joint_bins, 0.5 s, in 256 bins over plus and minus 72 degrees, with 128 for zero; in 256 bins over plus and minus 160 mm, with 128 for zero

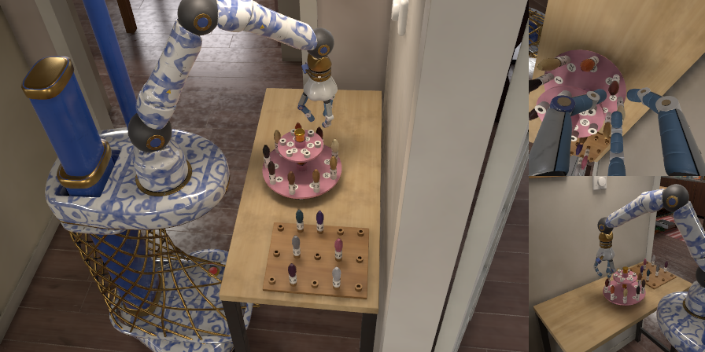R joints -32 27 -8 98 4 56 21, 483 209 982, 0 0 -100, 100 3 0, 35, tips 0 -26 146, 22 13 147, -22 13 147. Torso joints 540. Base. Camera 601 -1028 2070, -16 67 -73, 99 15 -9

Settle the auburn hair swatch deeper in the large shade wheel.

128 130 128 130 129 124 128 63 128 128 128 128 128 128 128 128 128 128 128 128 128
